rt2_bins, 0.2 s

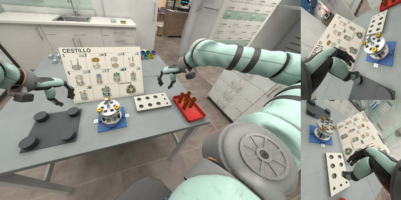R 396 -372 202, 0 0 -100, 94 34 0, 28, tips 13 19 104, 20 60 105, 5 59 105. L 532 12 193, 0 -1 -100, -58 81 0, 28, tips 13 -19 104, 20 -60 105, 5 -60 106. Base. Camera 137 -54 500, 52 -47 -71, -60 -80 9

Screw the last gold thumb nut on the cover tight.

0 128 128 128 128 128 128 166 128 128 128 128 128 128 128 128 128 143 162 130 128 129 171 166 128 128 128 128 128 128 128 128 128 128 128 128
